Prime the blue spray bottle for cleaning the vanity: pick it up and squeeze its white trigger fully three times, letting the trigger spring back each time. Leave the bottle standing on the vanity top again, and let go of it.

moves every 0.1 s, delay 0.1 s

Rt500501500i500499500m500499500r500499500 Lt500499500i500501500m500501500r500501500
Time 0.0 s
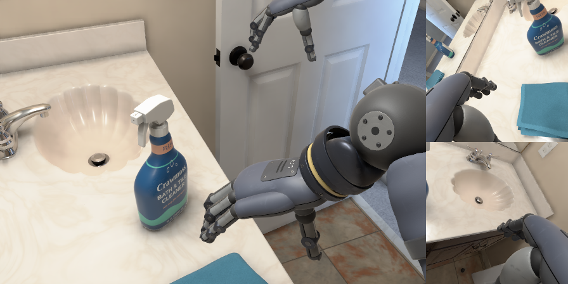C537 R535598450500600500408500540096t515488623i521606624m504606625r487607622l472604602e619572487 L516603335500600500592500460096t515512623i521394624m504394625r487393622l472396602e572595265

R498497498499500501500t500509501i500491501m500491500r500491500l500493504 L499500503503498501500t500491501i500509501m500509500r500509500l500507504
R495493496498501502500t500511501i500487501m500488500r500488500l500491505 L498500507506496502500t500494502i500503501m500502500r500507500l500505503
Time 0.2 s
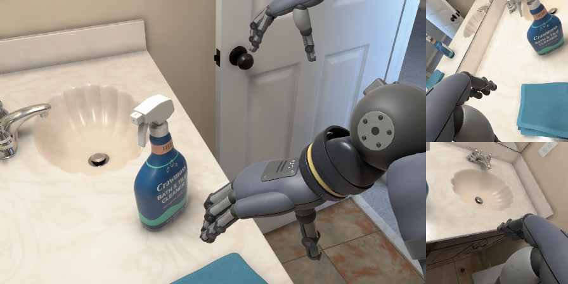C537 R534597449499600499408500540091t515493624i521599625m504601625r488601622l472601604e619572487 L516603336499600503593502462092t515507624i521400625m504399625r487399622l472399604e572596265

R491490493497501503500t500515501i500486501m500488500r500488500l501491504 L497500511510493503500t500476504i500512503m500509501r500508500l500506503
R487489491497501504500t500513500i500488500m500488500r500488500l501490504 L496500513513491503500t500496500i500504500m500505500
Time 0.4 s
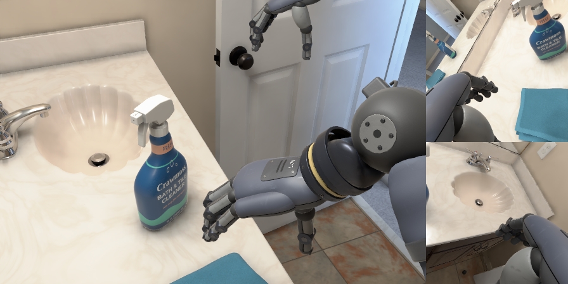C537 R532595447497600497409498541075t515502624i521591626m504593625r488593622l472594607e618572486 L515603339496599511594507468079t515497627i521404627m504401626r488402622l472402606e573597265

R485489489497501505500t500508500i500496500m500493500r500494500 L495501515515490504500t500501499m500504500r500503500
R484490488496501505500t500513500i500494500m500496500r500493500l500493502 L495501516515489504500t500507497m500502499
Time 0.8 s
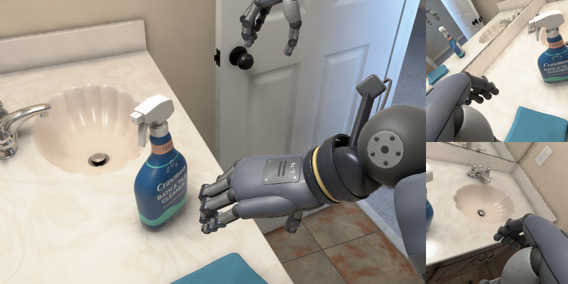C537 R524591442489599491410494542057t515512624i521584626m504587625r488586622l473586610e614571482 L512603347487594532597518486075t515496625i521407626m504407625r488404622l472403606e575603266

R484494488496502506500t502524496i500487499m500491499 L496501516515490504500t500502500i500499500m500499500
R484495488496501505500t500503500i500498500m500499500 L496501516514490504500
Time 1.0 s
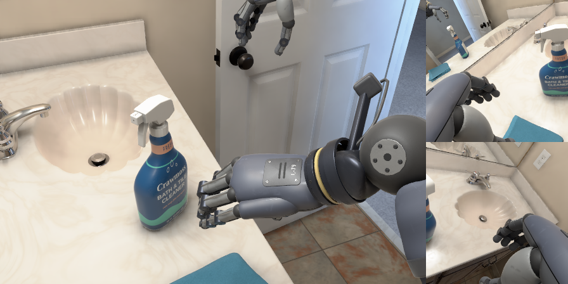C537 R521590439485598489411492544037t516526623i521576625m504582625r488584622l473586610e612571481 L511603350482590541598522496067t515491626i521409626m504407625r488404622l472403606e576608268

R484496487496501505500t500490500i500504500m500500501 L496501516514490504500i500493499
R483497487496502505500m500502500 L495502517515489504500
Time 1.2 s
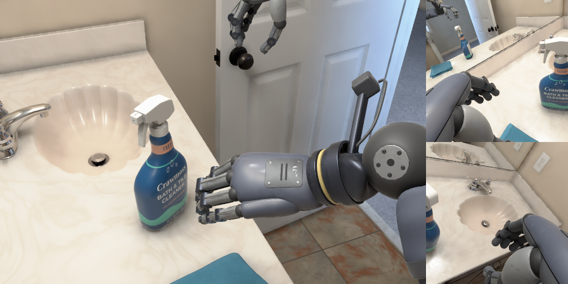C537 R518589437482598486411490544046t515520624i521580626m504583625r488584622l473586610e610571478 L510603353477586546597524503079t515499625i521405626m504405625r488404622l472403606e576612271

R483498487496502505500 L495502517515489504500
R483498488496501505500 L496502517514490504500
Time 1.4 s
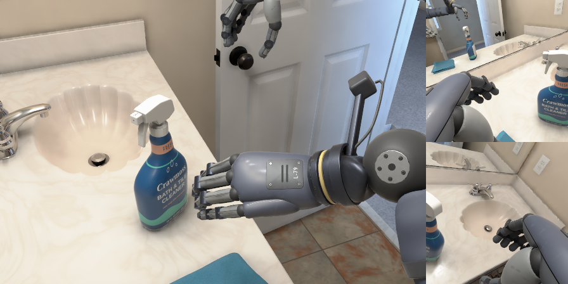C537 R514588434479596484412488546056t515512624i521583625m504583625r488584622l473586610e608571476 L509604357471579554596526514081t515501625i521405625m504405625r488404622l472403606e578618275

R483498488496501505500 L496502517514490504500
R483499488496501505500 L496502517515490504500
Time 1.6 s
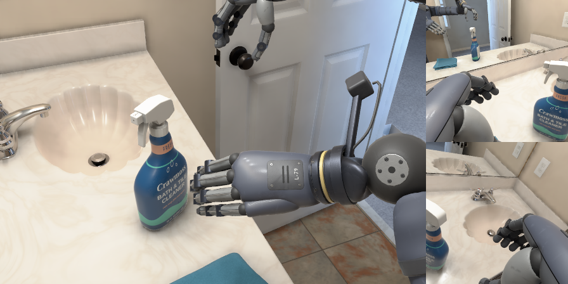C537 R509588431475595480413486547057t515511624i521583625m504583625r488584622l473586610e606572474 L507604362463570561593527526081t515501625i521405625m504405625r488404622l472403606e579623280

R483500487496502506500 L496502517515489504500
R483500487496502506500 L495502517515489504500
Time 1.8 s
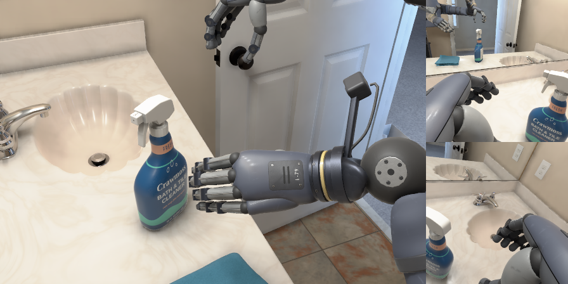C537 R506588428471593478414485549057t515511624i521583625m504583625r488584622l473586610e605573471 L506604365457564564590526534081t515501625i521405625m504405625r488404622l472403606e581629286

R483501487496501505500 L495503517514490504500
R484501487496501505500 L496503518514490504500
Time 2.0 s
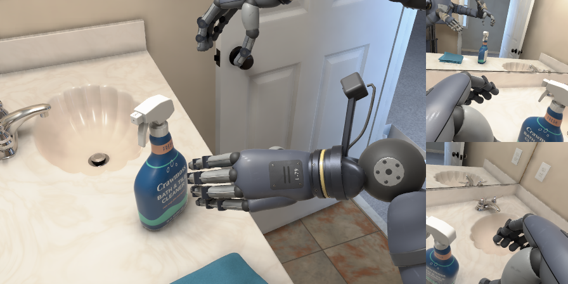C537 R501588425467591475415483550057t515511624i521583625m504583625r488584622l473586610e603573469 L504604370449554567586524546081t515501625i521405625m504405625r488404622l472403606e583634293

R484502487496502505500 L496502518515489504500
R483502487496502505500 L496502518515489504500e514518535
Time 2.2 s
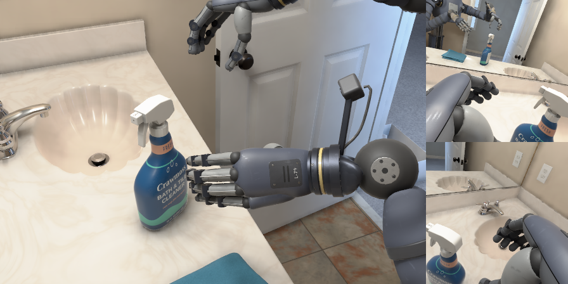C537 R498588422464590474416482551057t515511624i521583625m504583625r488584622l473586610e601574466 L504604373444547568582521553081t515501625i521405625m504405625r488404622l472403606e586639301

R483503487496501505500 L496502518515490504500
R483503488496501505500 L495502518515490504500
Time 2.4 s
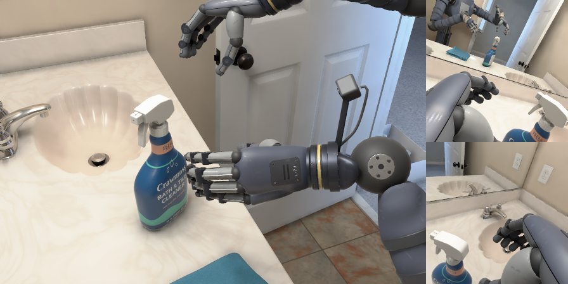C537 R494589419460587471418480553057t515511624i521583625m504583625r488584622l473586610e600575463 L502604378436535568576516563081t515501625i521405625m504405625r488404622l472403606e589642308

R483504487497501505500 L495502518514489504500e513510535
R484505487496502505500e494501487 L496502518514489504500e507505528
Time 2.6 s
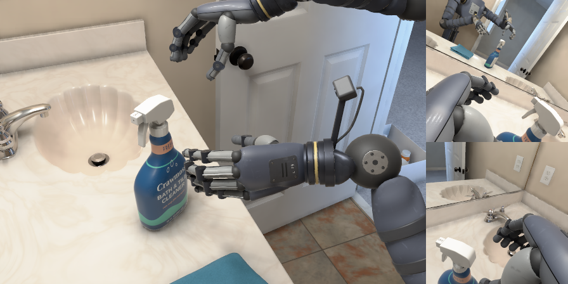C537 R490590416457585469419478554057t515511624i521583625m504583625r488584622l473586610e598576460 L501604381429526566570511571081t515501625i521405625m504405625r488404622l472403606e592644316

R485506489496502505500e495500489 L496502517514490504500e501501522
R486505490497501505500 L496502515512491504500e497499517
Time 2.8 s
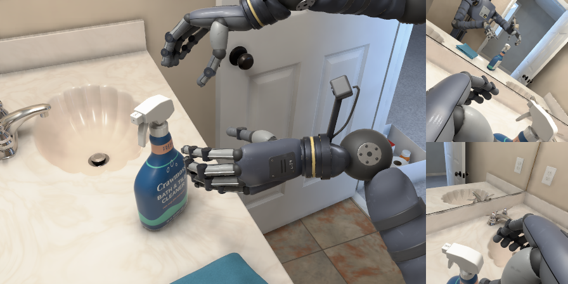C537 R487591414454583467420478556057t515511624i521583625m504583625r488584622l473586610e597576457 L500605384425519564566507575081t515501625i521405625m504405625r488404622l472403606e593645321

R489505491498501504500 L497501513510493503500e496498513
R492504493498501503500e497500494 L498501510508495502500e496497510
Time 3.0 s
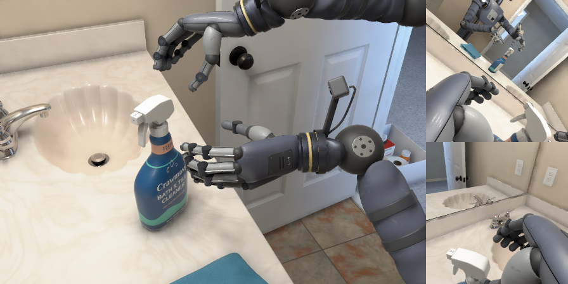C537 R484592412451580466421476557057t515511624i521583625m504583625r488584622l473586610e596577455 L499605388421511560561502580081t515501625i521405625m504405625r488404622l472403606e592644324

R496502497e499497497 L499500506505497501500e497498506
R499500499 L500500502
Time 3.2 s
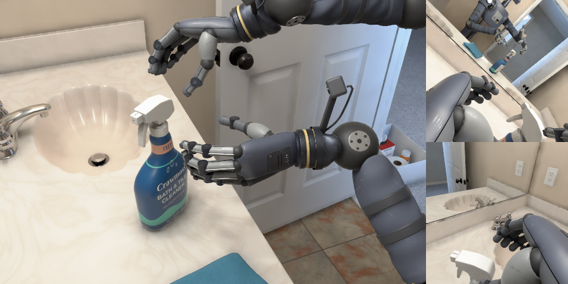C537 R483592411450580466422476557057t515511624i521583625m504583625r488584622l473586610e596576454 L499605389420509559559500581081t515501625i521405625m504405625r488404622l472403606e591644326

hold
hold
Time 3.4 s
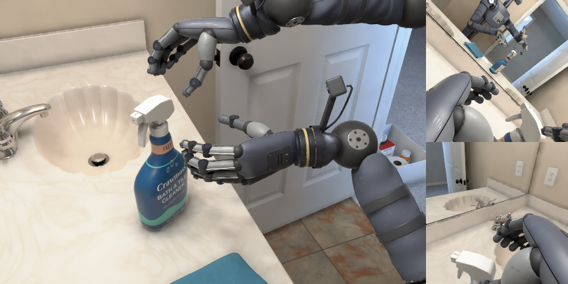C537 R483592411450580466422476557057t515511624i521583625m504583625r488584622l473586610e596576454 L499605388420509559559500581081t515501625i521405625m504405625r488404622l472403606e591644326

hold
R499502499t500502500i500499500r500499500
R496509496t500506500i500495500m500495500r500495500l500496500
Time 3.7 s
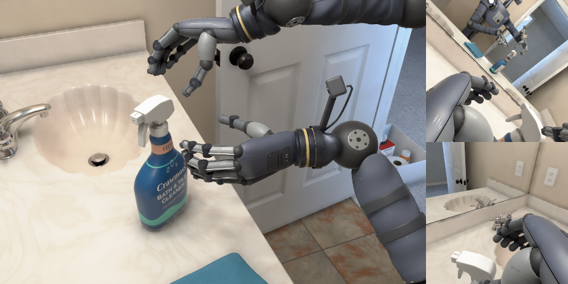C537 R483593411450580466422476557056t515512624i521583625m504583625r488584622l473586610e595576454 L499605388420509559559500581081t515501625i521405625m504405625r488404622l472403606e591644326

R492517493
R489523490i500495500m500495500r500495500e496502486
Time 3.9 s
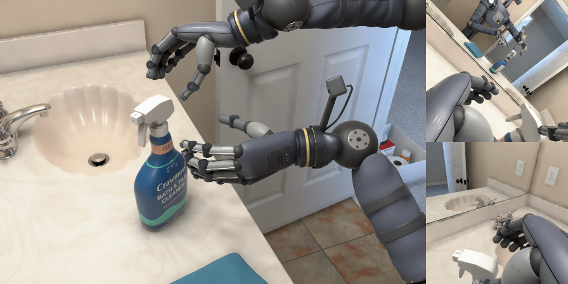C537 R481597409450580466421476557048t515516624i521579625m504579625r488580622l473582610e595577451 L499605388420509559559500581081t515501625i521405625m504405625r488404622l472403606e591644326

R487524489t500503500i500498500m500499500r500497500l500496499e494496483
R488519492t500514498i500493499m500497500e495494484
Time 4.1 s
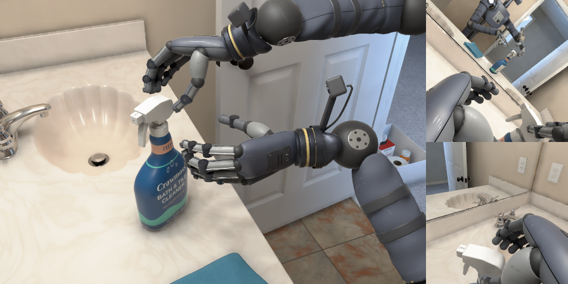C537 R478603407450580466421476557045t515518624i521577625m504578625r488578622l473580609e593577448 L498605388420509559559500581081t515501625i521405625m504405625r488404622l472403606e591644326

R492513495t500504500i500497500m500499500l500498500e495495487
R497507497t501511498i500493499m500495499r500499500e497496493
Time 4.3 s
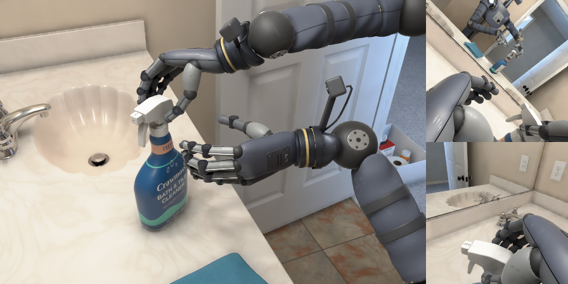C537 R476605406450580466421476557035t515525623i521574625m504577625r488578622l473579609e592576445 L498605388420509559559500581081t515501625i521405625m504405625r488404622l472403606e591644326

Rt500493501i500503500m500500501
hold
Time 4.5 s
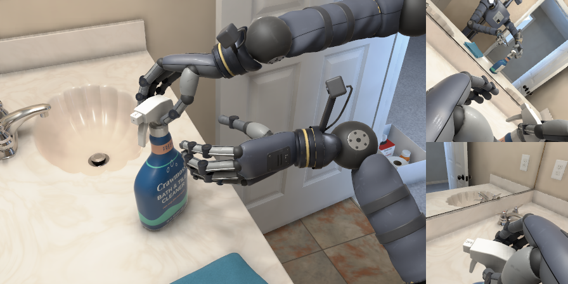C537 R476605406450580466422476557036t516523624i521573625m504575625r488577622l473579609e592575444 L499605388420509559559500581081t515501625i521405625m504405625r488404622l472403606e591644326

Rt499499501i500497500m500497500r500496500l500497500
R500500500i500496501m500494500r500495500l500496500
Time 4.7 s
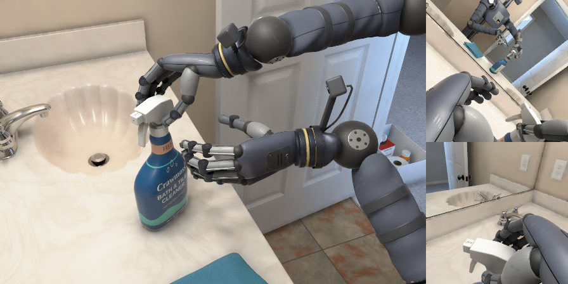C537 R476605406450580466422476557040t515520624i521575625m504575626r488576622l473579609e592575444 L499605388420509559559500581081t515501625i521405625m504405625r488404622l472403606e591644326

Rt500504500r500495500
Rt500504500i500496500m500495500r500495500l500496500
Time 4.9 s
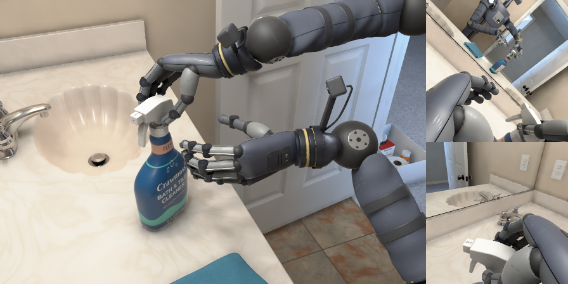C537 R476605406450580466422476557032t515524624i521571626m504571625r488572622l472576609e592575444 L498605388420509559559500581081t515501625i521405625m504405625r488404622l472403606e591644326

Ri500494500m500495500r500495500l500496500
Rt500503500i500494500m500495500r500495500l500496500
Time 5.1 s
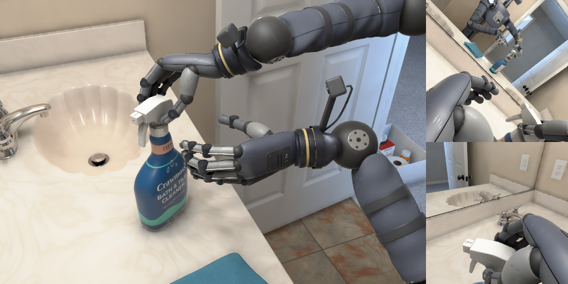C537 R476605406450580466422476557026t515526624i521568626m504567625r488568622l472573609e592575444 L499605388420509559559500581081t515501625i521405625m504405625r488404622l472403606e591644326

Rt500503500i500499500m500495500r500495500l500495500
Rt500499500m500495500r500495500l500495500
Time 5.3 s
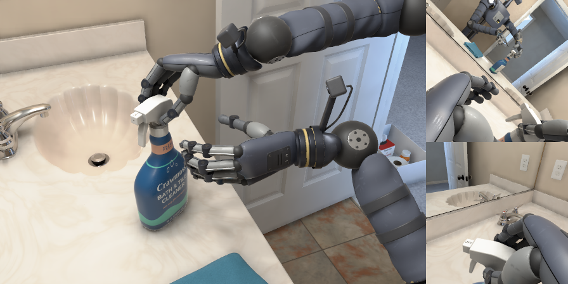C537 R476605406450580466422476557025t515526624i521567626m504566626r488566622l472571609e592575444 L499605388420509559559500581081t515501625i521405625m504405625r488404622l472403606e591644326

Rt500501500i500496499m500499500r500493500l500493500
Rt501517495i500487497m500496498l500492500
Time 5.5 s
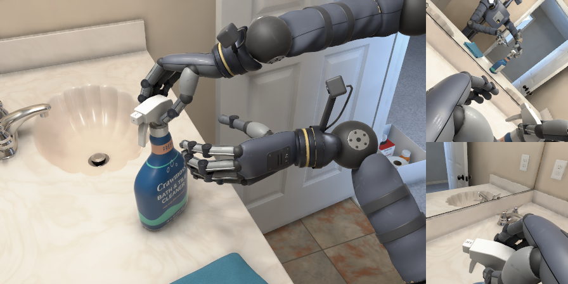C537 R476605406450580466422476557025t515525624i521567626m504564626r488563622l472567609e592575444 L499605388420509559559500581081t515501625i521405625m504405625r488404622l472403606e591644326

Rt503534487i499480494m500492496r500495498
Rt505545478i499476491m500488495r501493497
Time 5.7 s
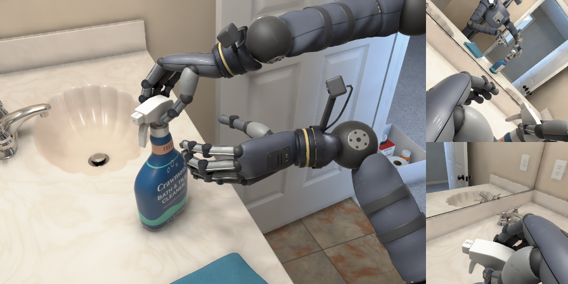C537 R476605406450580466422476557021t516528624i521565626m504564625r487562622l472561609e592575444 L498605388420509559559500581081t515501625i521405625m504405625r488404622l472403606e591644326

Rt505543479i499476490
Ri499474490m501488495l500499500
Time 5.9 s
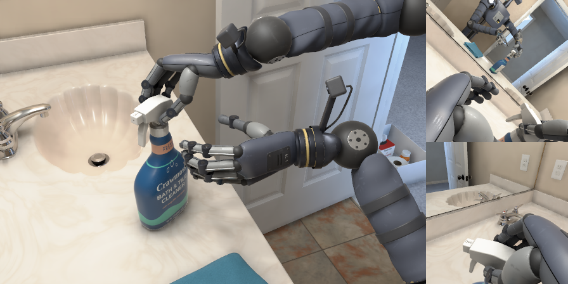C537 R476605406450580466422476557021t516529624i522565626m503563625r488562622l472561609e592575444 L499605388420509559559500581081t515501625i521405625m504405625r488404622l472403606e591644326

hold
hold
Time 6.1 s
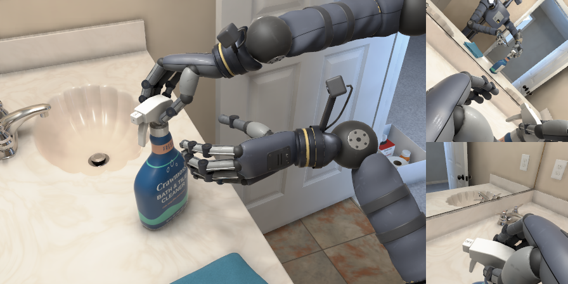C537 R476605406450580466422476557021t516529624i522565626m504563625r488562622l472560609e592575444 L499605388420509559559500581081t515501625i521405625m504405625r488404622l472403606e591644326

Rr500494498
hold
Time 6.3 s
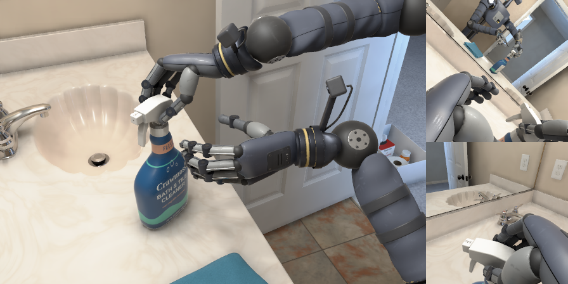C537 R476605406450580466422476557021t516529624i522565626m504563625r488562622l472560609e592575444 L499605388420509559559500581081t515501625i521405625m504405625r488404622l472403606e591644326

hold
R500493499 L495497503e490495499
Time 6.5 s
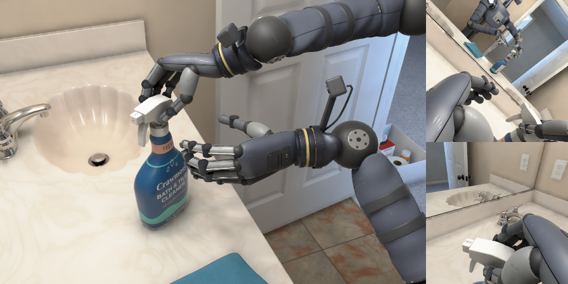C537 R476605406450580466422476557021t516529624i522565626m504563625r487562622l472560609e592575444 L499605388420509559559500581081t515501625i521405625m504405625r488404622l472403606e591644326

R500484499e499485500 L489494507e479489497
R499472500e500478501 L483490511e470482498
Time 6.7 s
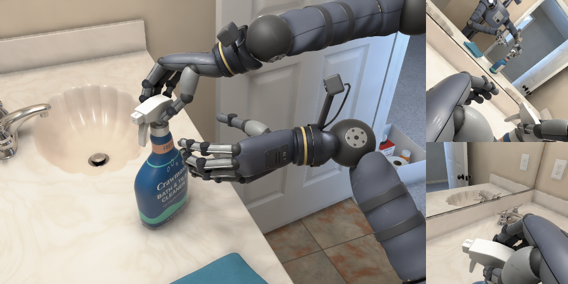C537 R476604406451580466421476557021t516528624i522565626m504563625r487562622l472560609e592573444 L496604390420509559559500581081t515501625i521405625m504405625r488404622l472403606e587642325

R501465501 L481487513e471481504
R503465501 L484488512e480486509
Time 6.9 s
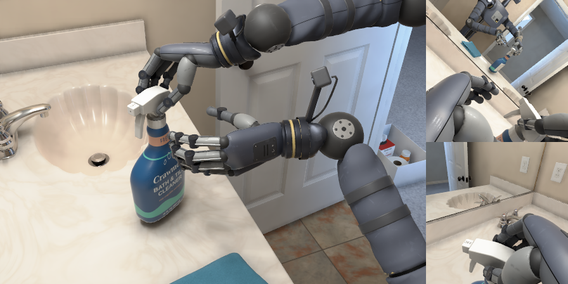C537 R476595406451580466422476557021t516528624i522565626m504563625r487562622l472560609e592568444 L490600393420509559559500581081t515501625i521405625m504405625r488404622l472403606e580637326

R504472501 L489491510e489491509
R503483500 L495494505
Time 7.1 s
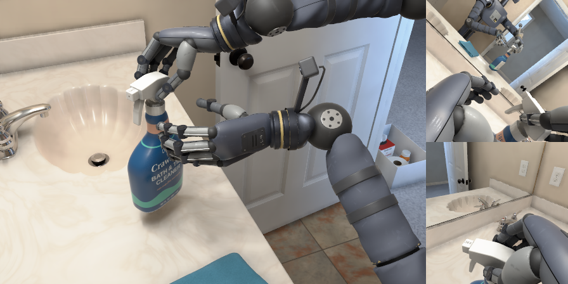C537 R476591406450580466422476557021t516528624i522565626m504563625r487562622l472560609e592566444 L488599395420509559559500581081t515501625i521405625m504405625r488404622l472403606e578635328

L499497501
hold
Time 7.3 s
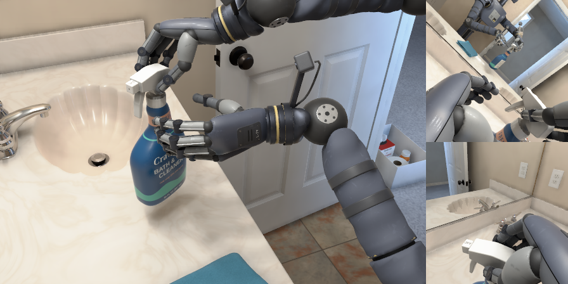C537 R476590406451580466422476557021t516528624i522565626m504563625r487562622l472560609e592565444 L488599395420509559559500581081t515501625i521405625m504405625r488404622l472403606e577635328

hold
hold
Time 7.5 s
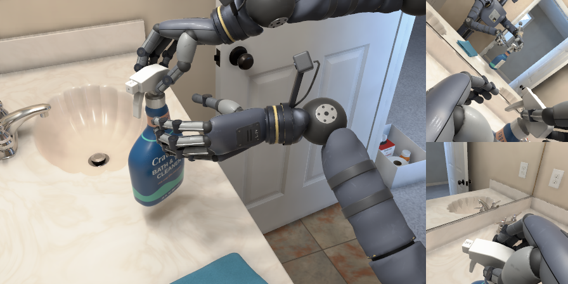C537 R476591406451580466422476557021t516528624i522565626m504563625r487562622l472560609e592565444 L487599395420509559559500581081t515501625i521405625m504405625r488404622l472403606e577635329

hold
R503496501 L503499500
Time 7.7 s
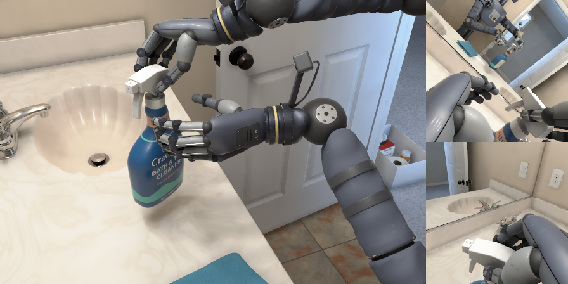C537 R476590406450580466422476557021t516528624i522565626m504563625r487562622l472560609e592565444 L488599395420509559559500581081t515501625i521405625m504405625r488404622l472403606e577635328

R504495500 L504498500
hold
